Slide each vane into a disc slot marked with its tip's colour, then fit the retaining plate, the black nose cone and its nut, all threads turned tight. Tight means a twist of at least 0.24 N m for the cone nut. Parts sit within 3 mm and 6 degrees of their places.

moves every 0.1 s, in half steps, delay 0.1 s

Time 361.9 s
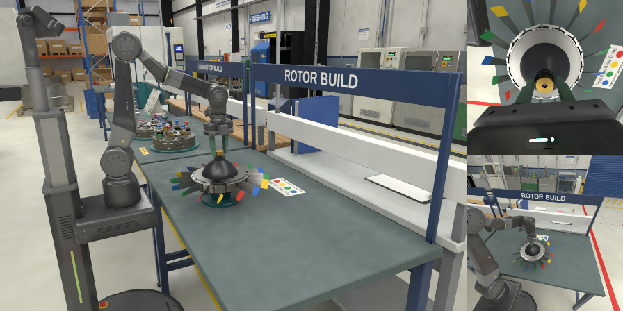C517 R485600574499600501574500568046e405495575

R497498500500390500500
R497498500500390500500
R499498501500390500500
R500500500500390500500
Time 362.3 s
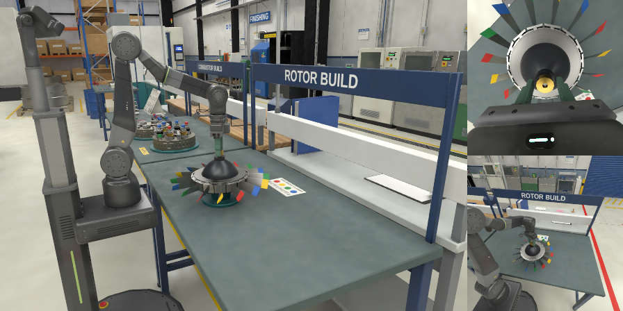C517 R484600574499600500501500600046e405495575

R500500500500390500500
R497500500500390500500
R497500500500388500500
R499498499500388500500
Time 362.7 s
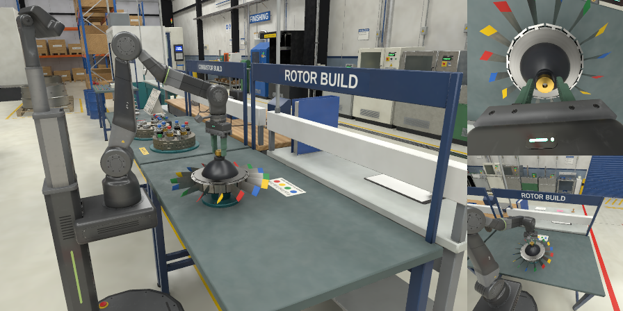C517 R484600574500600500427500569046e405495575

R500498500500390500500
R499498501501390501500
R499500501501390501500
R499500499501390499500
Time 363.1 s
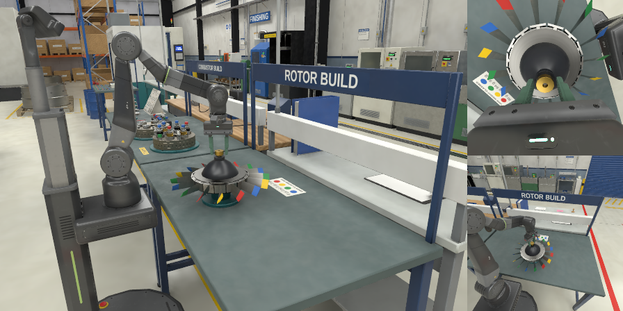C517 R484600574499600500400499493046e405495575

R499500499501390499500
R497498500500390500500
R499500501500398500500
R500500500500436500500
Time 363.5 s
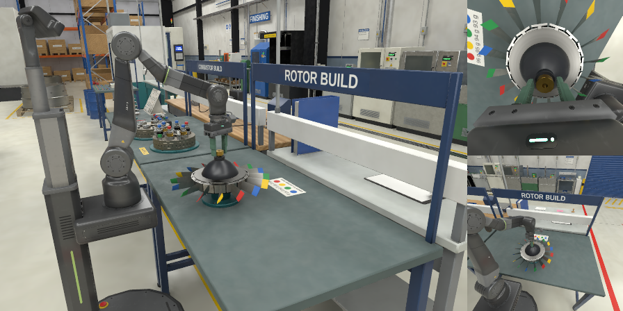C517 R484600574499600500436500423046e405495575

R500502500500476500500
hold
hold
R497498500501502499460
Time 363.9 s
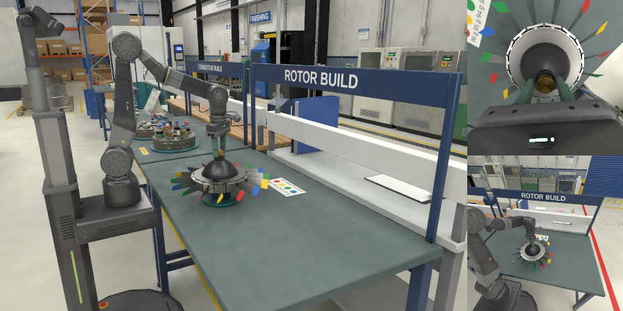C517 R485601574499600500453500412046e405495575

R497498500500500500460
R499498499500500500460
R500500500
hold
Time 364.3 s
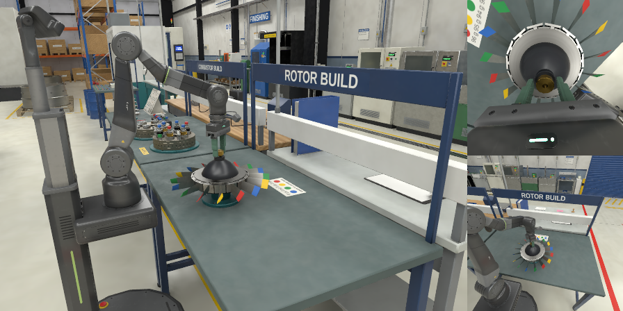C517 R485601574499600500452500412039e405495575

R499500501500500500490
R499500501500508500490
R499500501500546500490
R499500501500586500500
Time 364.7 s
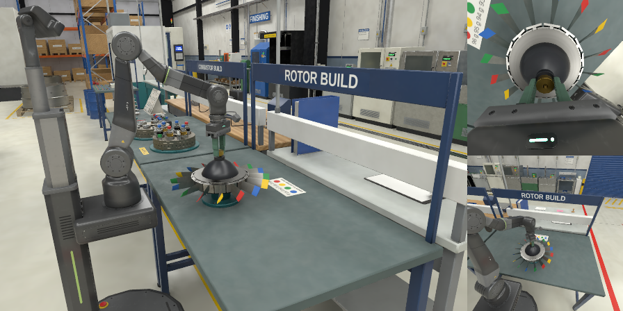C517 R485601574500600500447500415035e405495575

R499500501500604500500
R499500501500608500500
R499500501499610501500
R499500501499612501500
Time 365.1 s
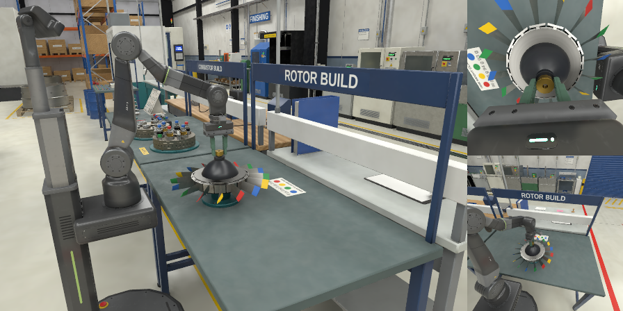C517 R484601574500600501403500476035e405495575

R499500501499612501500
R499500501500610500500
R499498501500610500500
R499498501500610500500
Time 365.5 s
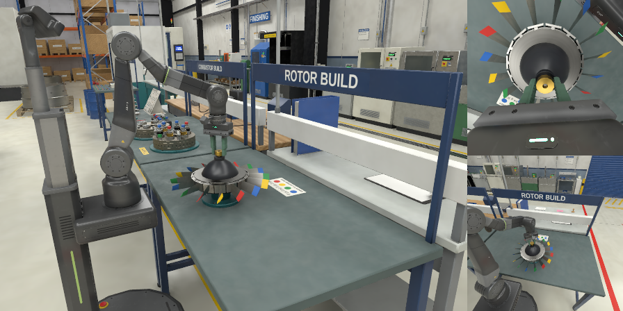C517 R484601574500600500417500555035e405495575

R499498501500610500500
R499498501500612500500
R500498500500612500500
R500498500500610500500
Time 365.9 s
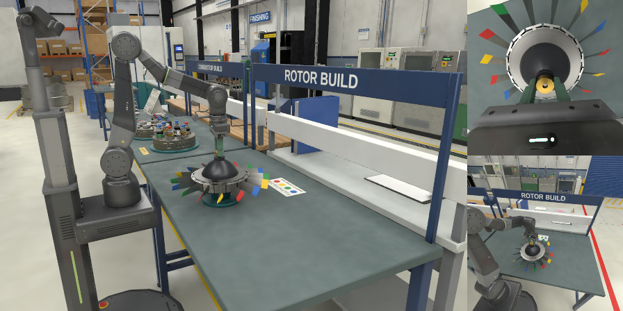C517 R484601574500600500484500599035e405495575

R500498500499610501500
R500498500500610500500
R500498500500610500500
R500498500500612500500
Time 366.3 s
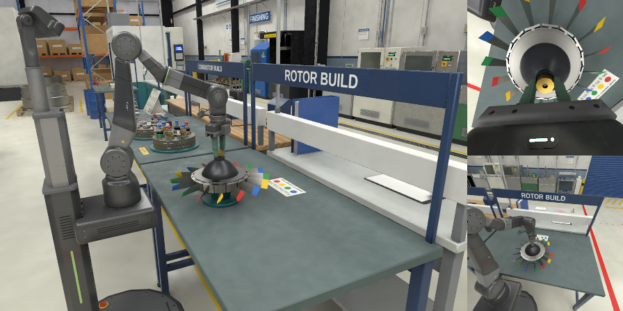C517 R484601574500600501561500579035e405495575

R500498500500612500500
R500498500500610500500
R500498500499610501500
R500498500499610501500
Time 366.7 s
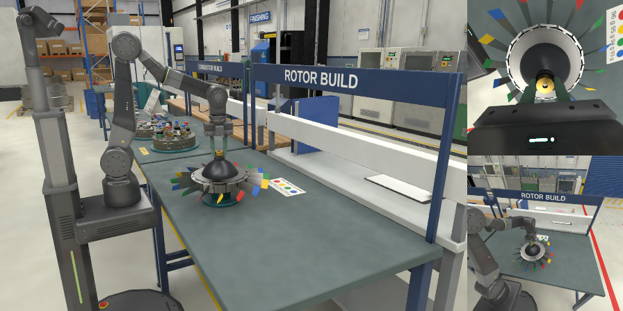C517 R484601574500600501600500509035e405495575

R500498500500610500500
R499498499500612500500
R499498499500610500500
R497498500500602500500
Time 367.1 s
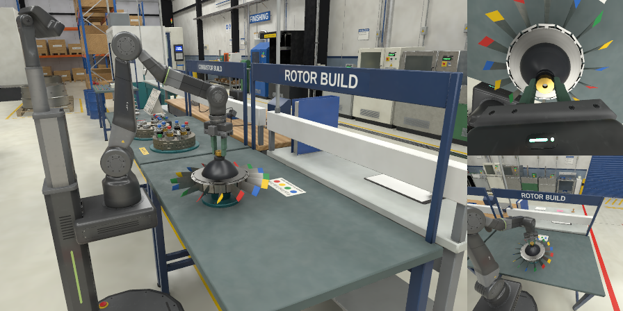C517 R485601574500600501574501433035e405495575

R497498500499564501500
R497498500499524501500
R497498500500504500500
hold
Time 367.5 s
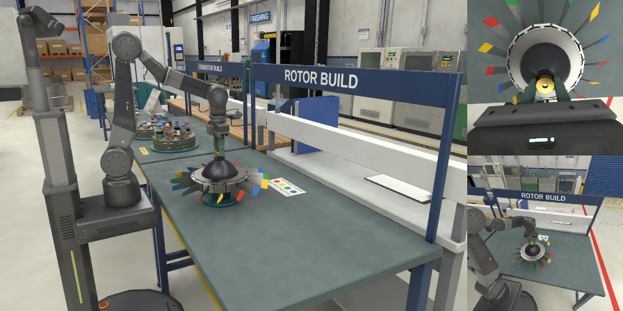C517 R485601574500600500543500410035e405495575

R497498500500500500511
hold
hold
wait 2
R500498500
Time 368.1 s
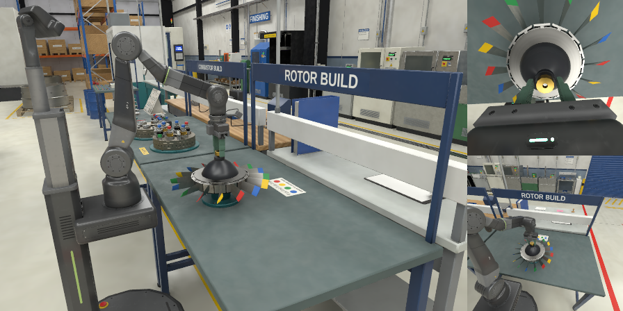C517 R484601574500600500543500410046e405495575

R500498500500492500500
R500500500500454500500
R499500501500414500500
R499500501500396500500
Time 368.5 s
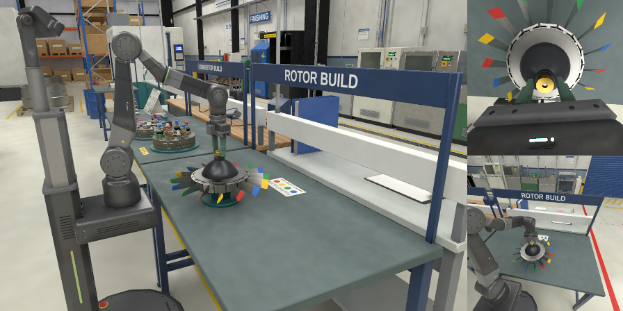C517 R485601574500600500562500422046e405495575

R497498500500392500500
R499498499501390499500
R499498499501388499500
R499500501500388500500
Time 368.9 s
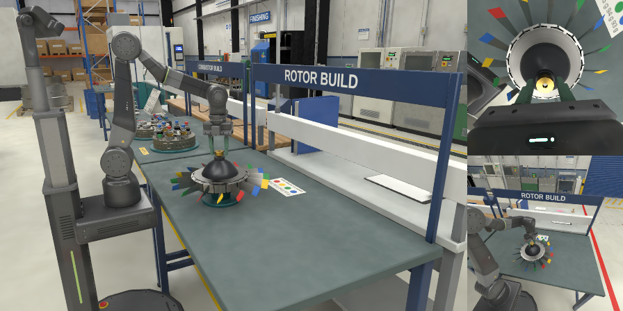C517 R484601574500600501600500491046e405495575

R499500501500390500500
R500500500500390500500
R499498499500390500500
R497498500500390500500
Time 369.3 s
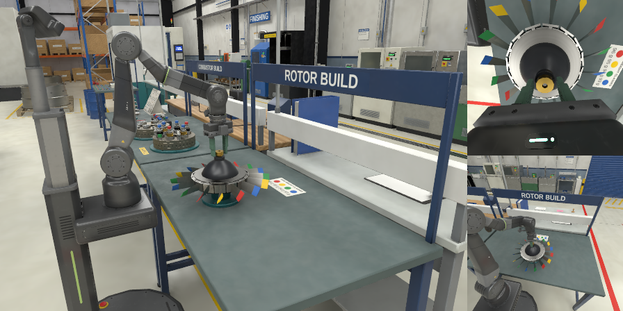C517 R485601574500600500574500567046e405495575

R499500501500390500500
R500500500500390500500
R500500500500390500500
R497498500500388500500
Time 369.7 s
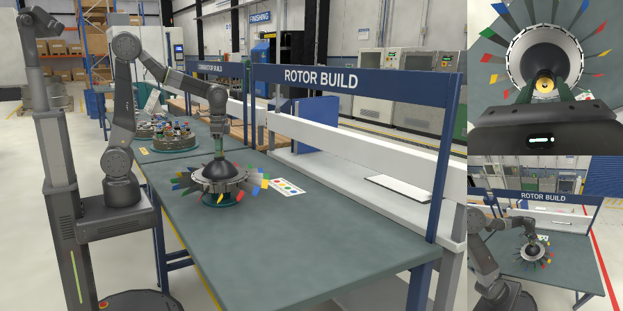C517 R485601574500600500501500600046e405495575

R497498500500388500500
R499498499500390500500
R500500500500390500500
R499500501500390500500
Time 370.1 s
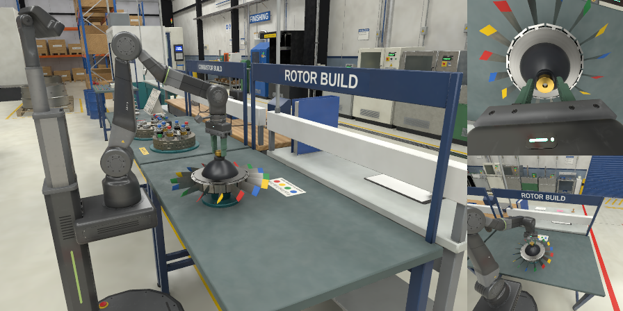C517 R484600574500600500427499569046e405495575

R499500501500390500500
R499498499500390500500
R499498499500390500500
R499500501500390500500
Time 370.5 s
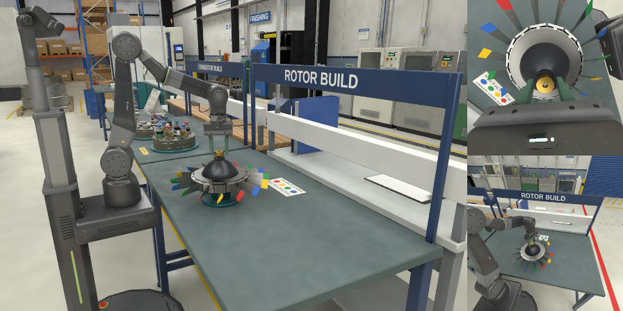C517 R485601574499600500400499493046e405495575

R499500501501390499500
R499500499501390499500
R499498499500398500500
R499500501500436500500
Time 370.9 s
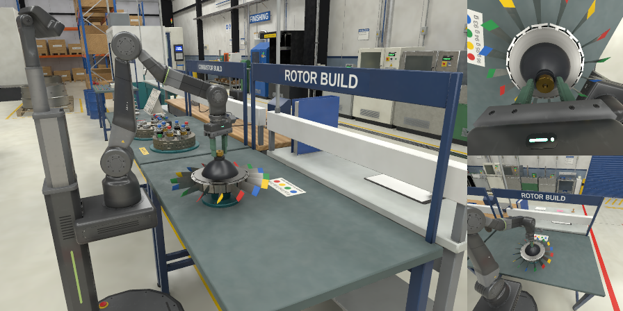C517 R484601574500600500436500423046e405495575

R499502501500476500500
hold
hold
R500498500500502500460
R500498500500500500460
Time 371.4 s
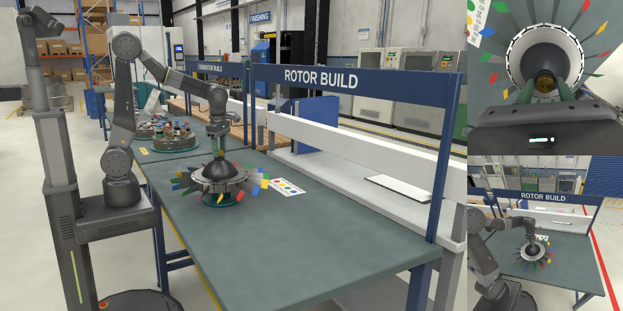C517 R484601574500600500452500412046e405495575

R497500500500500500460
R497500500
hold
R500498500500500500465
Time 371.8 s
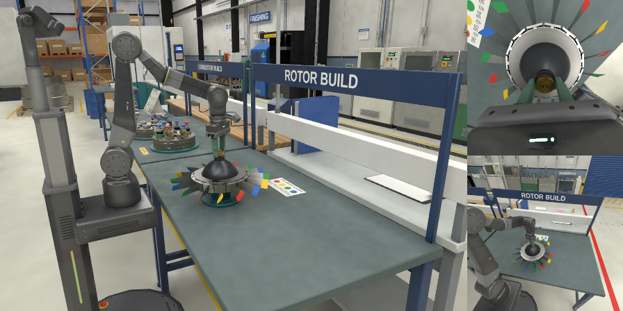C517 R484601574500600500452500412035e405495575

R500498500500508500500
R500498500500544500500
R500498500500586500500
R500498500500606500500
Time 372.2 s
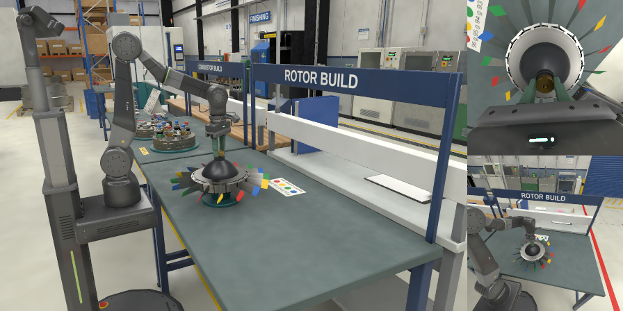C517 R484601574499600500441500420035e405495575

R500498500500610500500
R500498500500610500500
R500498500500610500500
R499498499499610501500
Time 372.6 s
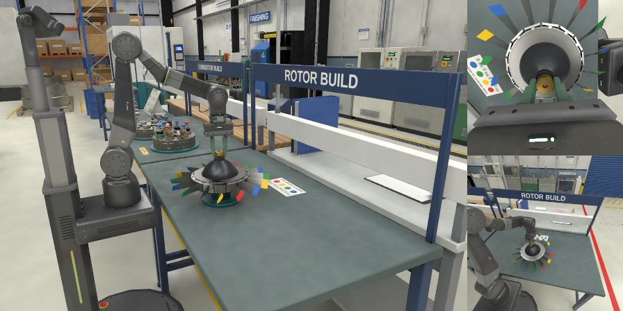C517 R484601574500600501401500487035e405495575

R499498499499610501500
R499498499499612501500
R497498500499612501500
R497498500500610500500
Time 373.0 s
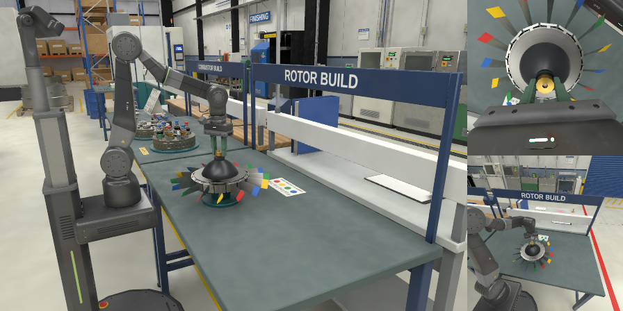C517 R485601574500600500423499564035e405495575

R497498500500610500500
R497498500500610500500
R497498500500610500500
R499498501500612500500
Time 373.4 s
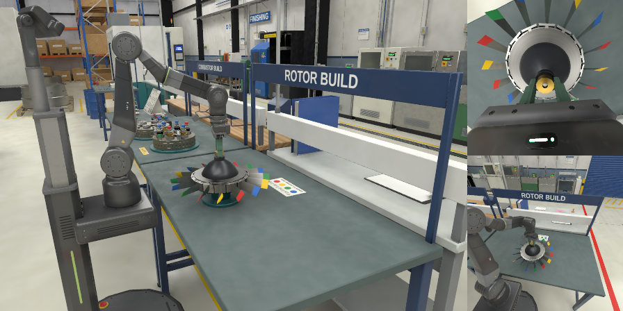C517 R485601574500600501494499600035e405495575

R499498501499612501500
R499498501499610501500
R499498501500610500500
R499498501500610500500
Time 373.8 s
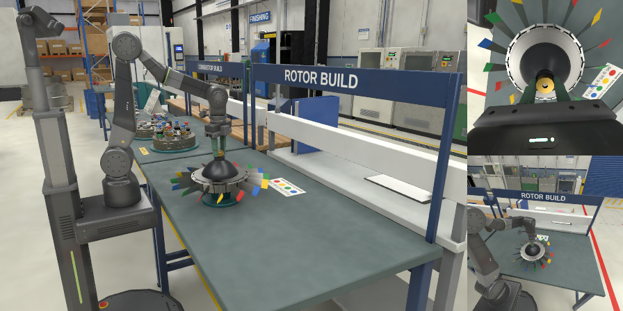C517 R485601574500600501569500572035e405495575

R499496501500610500500
R499496501500612500500
R499496501499612501500
R499496501499610501500
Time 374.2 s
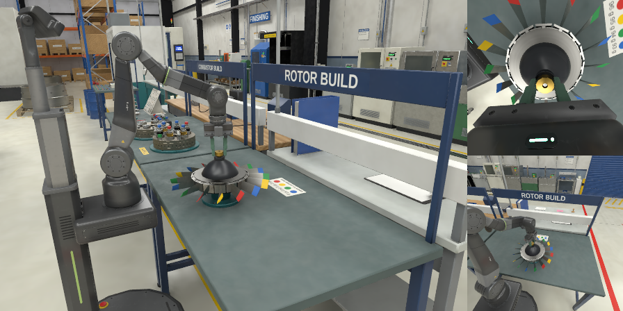C517 R484601574500600501600500498035e405495575

R499496501500610500500
R499496501500610500500
R499496501500602500500
R499496501500564500500
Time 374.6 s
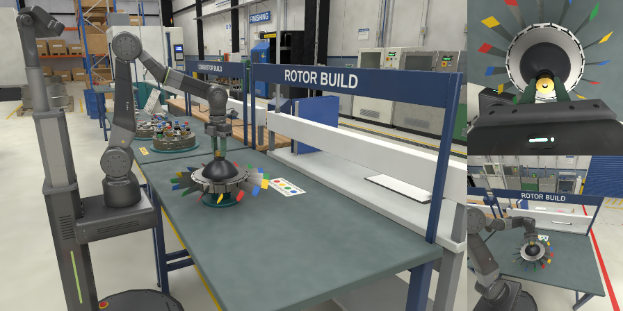C517 R484601574500600500567500425035e405495575

R499496501500524500500
hold
hold
R500496500500500500511
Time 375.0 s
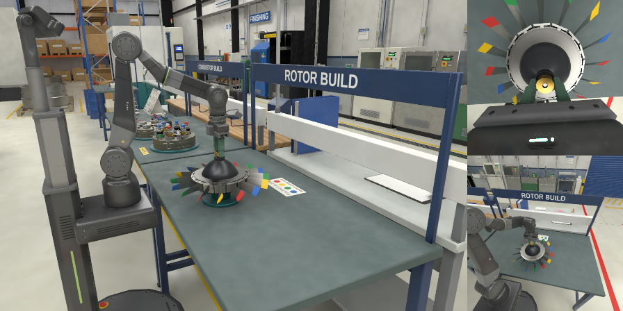C517 R484601574500600500542500409035e405495575

hold
hold
hold
R497500500500492500500
R497500500500456500500
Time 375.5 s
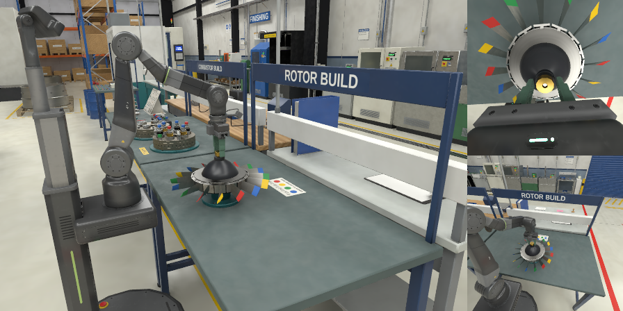C517 R485601574500600500542500409046e405495575

R499500501500416500500
R499500501500396500500
R499500501500392500500
R499498499500390500500
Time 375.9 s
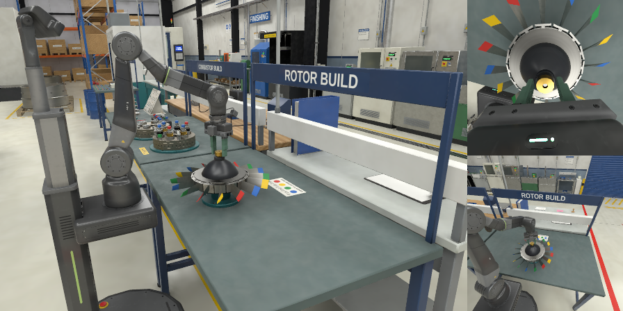C517 R485601574500600500582500443046e405495575

R499498499500390500500
R499498499500390500500
R499500501500390500500
R499500501501390501500
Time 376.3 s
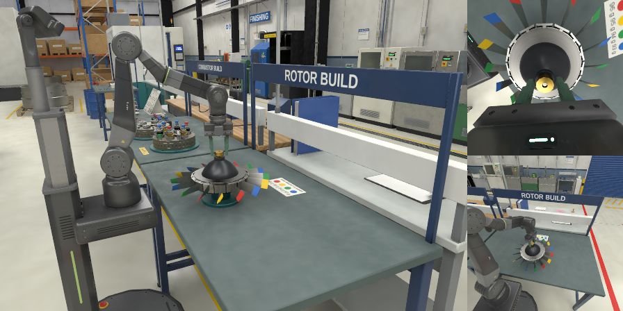C517 R485601574500600500598500520046e405495575

R497500500501388501500
R499498499500388500500
R500498500501390499500
R499500501500390500500
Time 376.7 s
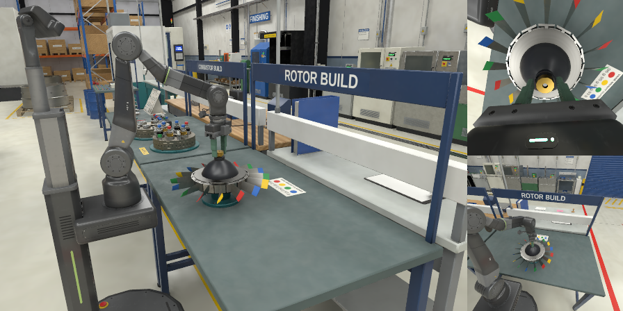C517 R484601574499600500551500586046e405495575

R497500500500390500500
R497498500500390500500
R500498500500390500500
R500500500500390500500
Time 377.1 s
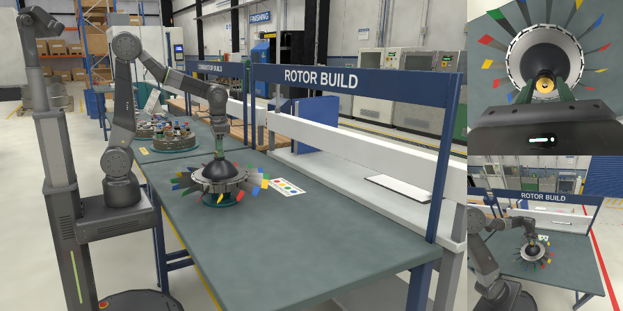C517 R484601574499600500472500596046e405495575

R500500500500390500500
R497500500500390500500
R497498500500388500500
R499498501500388500500
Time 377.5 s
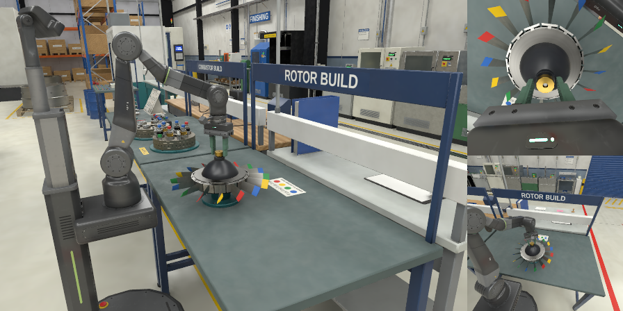C517 R485601574499600500411500545046e405495575

R500498500500390500500
R500500500500390500500
R499500499501390499500
R497500500501392499500
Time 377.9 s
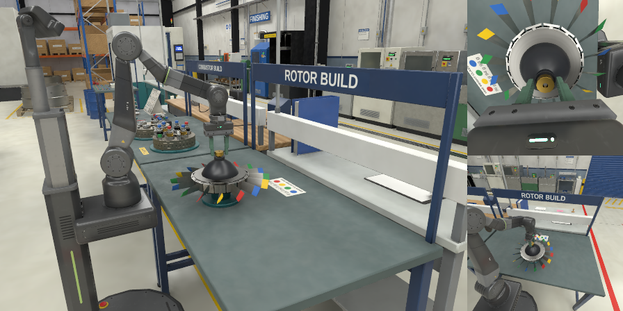C517 R485601574500600500406499465046e405495575

R497498500500402500500
R499500501500438500500
R500502500
hold
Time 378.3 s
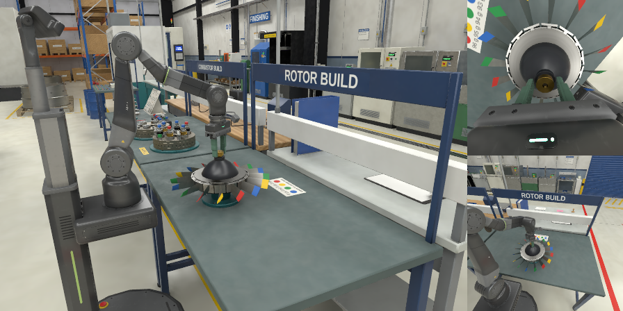C517 R484601574500600500448500414046e405495575

R497500500500500500500
R497500500500500500460
R499498501500500500460
R500498500500500500460
hold
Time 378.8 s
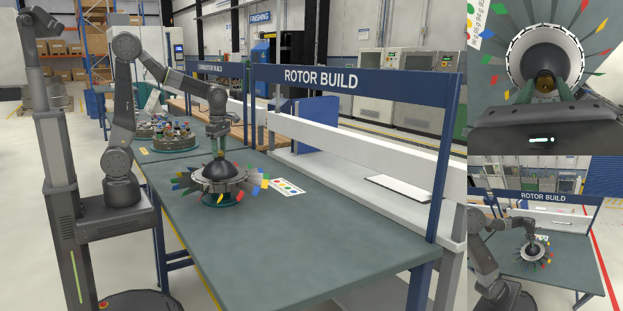C517 R485601574500600500450500414046e405495575

R499500499500500500460
hold
R499500501500506500500
R499500501500528500500
R499500501500554500500
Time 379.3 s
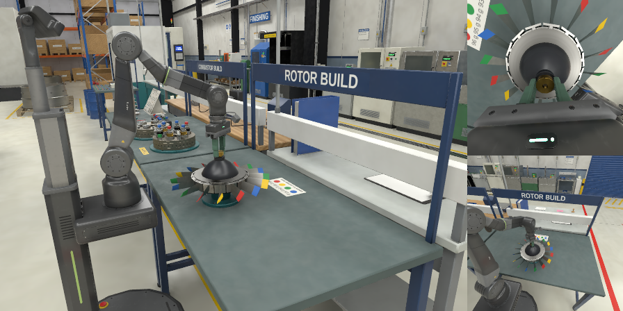C517 R484601574500600500448500414035e405495575

R499500501500582500500
R499500501500600500500
R499500501500608500500
R499500501500610500500
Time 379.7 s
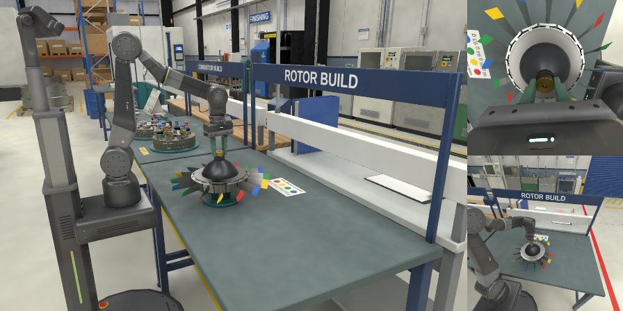C517 R484601574500600500411500455035e405495575

R499500501500612500500
R499500501499612501500
R499500501499610501500
R499500501500610500500
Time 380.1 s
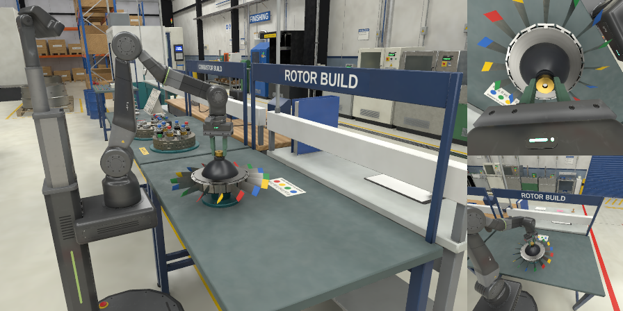C517 R484601574500600500406500535035e405495575

R499498501500610500500
R499498501500610500500
R499498501500612500500
R499498501500612500500
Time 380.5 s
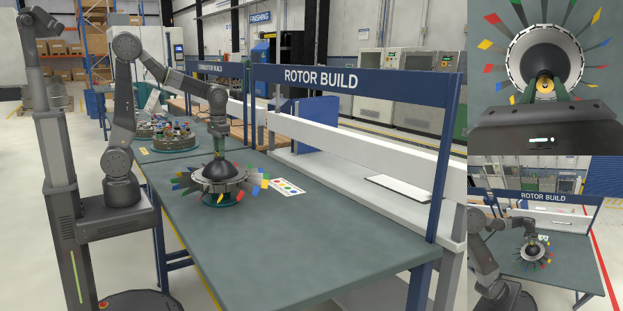C517 R484601574499600500461500592035e405496575

R499498501500612500500
R500498500500610500500
R500498500500610500500
R500498500500612500500
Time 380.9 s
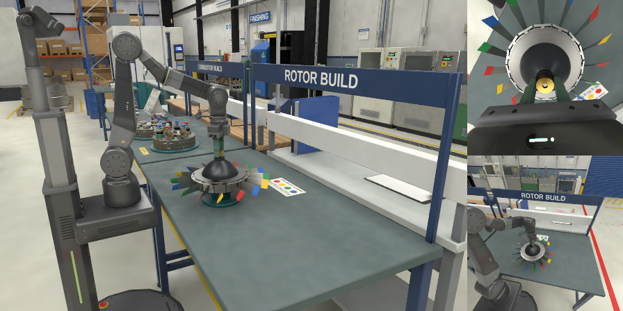C517 R484601574499600501542500591035e405496575

R499498501500612500500
R499498501500610500500
R499498501499610501500
R500498500499608501500
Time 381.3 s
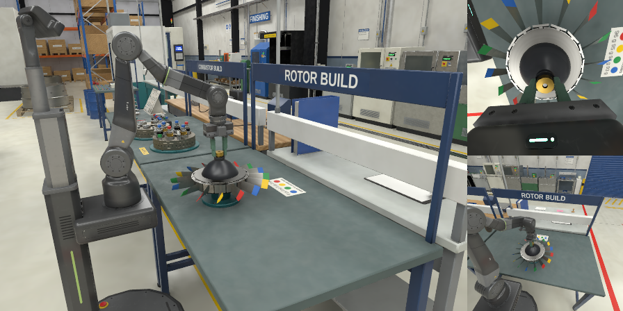C517 R484601574500600501595500531035e405495575

R499498499500594500500
R499498501500574500500
R499500501499542501500
hold
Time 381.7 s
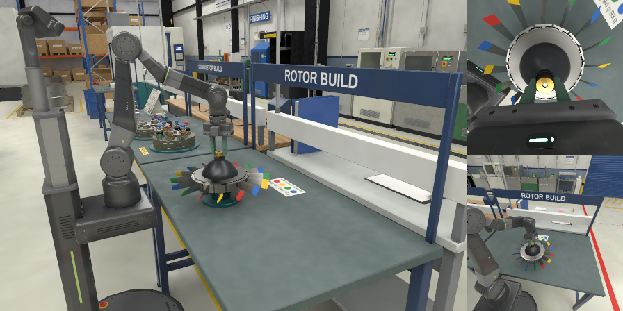C517 R485601574500600501594500465036e405495575

R499500499500504500500
hold
R499500499500506500500
R499500499500522500500
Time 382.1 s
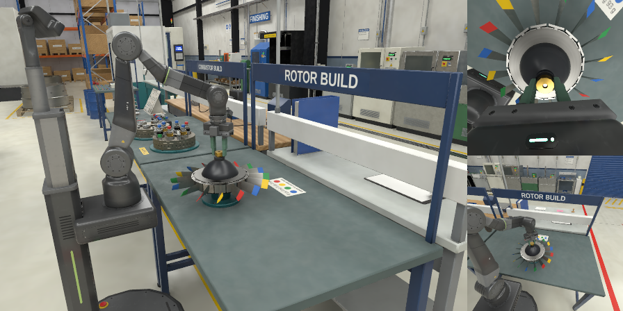C517 R485601574500600500591500459035e405495575

R499500499500538500500
R499500501500530500500
hold
hold
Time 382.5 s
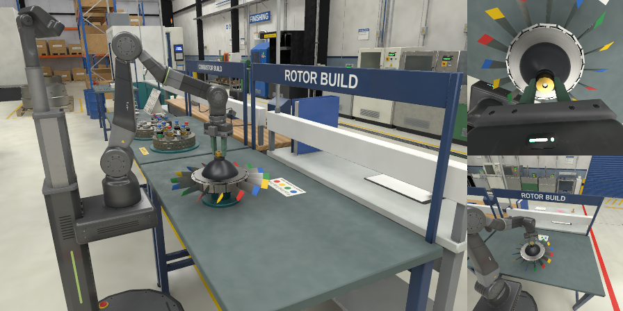C517 R484601574500600500582500442035e405495575

R500500500500522500500
R500500500500540500500
R499500499500530500500
hold
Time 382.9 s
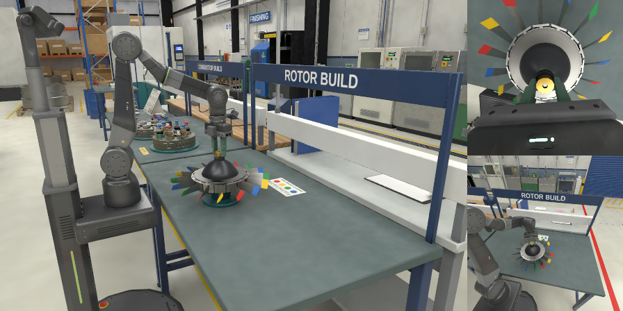C517 R485601574500600500571500430036e405495575

R497498500500504500500
hold
hold
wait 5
R497498500500522500500
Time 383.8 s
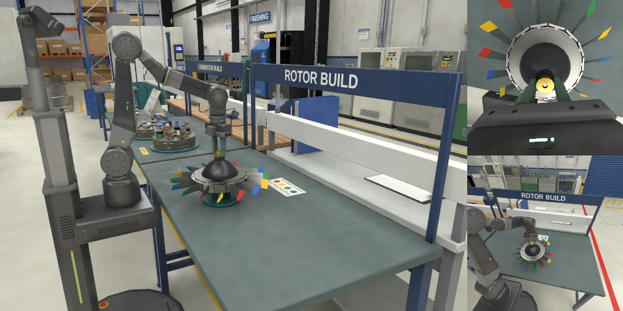C517 R484601574500600500569500428035e405495575

R497498500500540500500
R497498500500532500500
hold
hold
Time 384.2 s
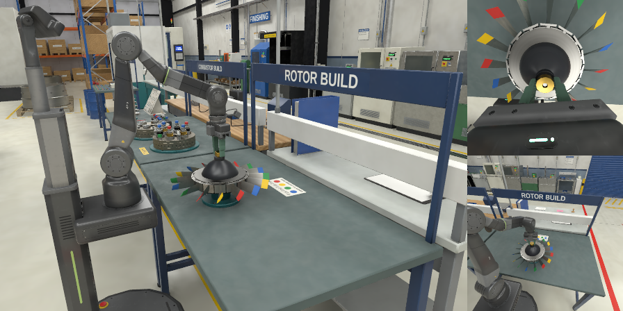C517 R484601574500600500554500416036e405495575

R499498501500502500513
hold
hold
hold
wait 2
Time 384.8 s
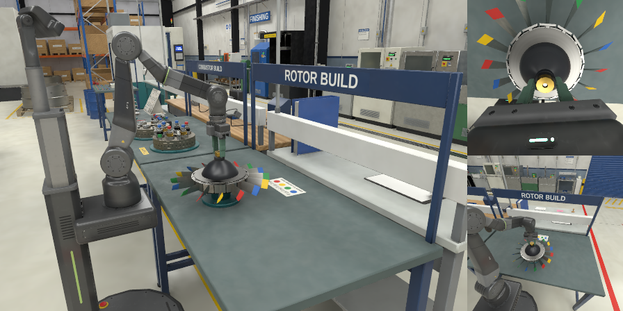C517 R484601574500600500554500416049e405495575

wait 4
R500500500
hold
hold
hold
R497482500
R496460499
